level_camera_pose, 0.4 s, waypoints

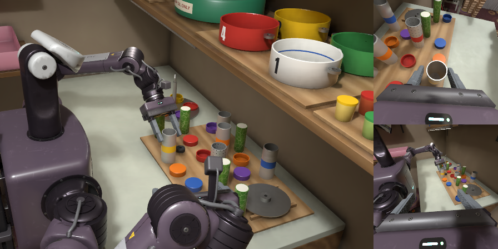R 30 500 621, -21 36 91, 98 0 22, 110. L -18 725 1184, 41 71 -57, -81 -1 -59, 60. Base. Camera 827, 3 50 87, 100 -5 0
R508625405479536591598500522110 L495681546541571443419499441060 B500500500

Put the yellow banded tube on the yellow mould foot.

R507625405 L495682546541571443419500441034
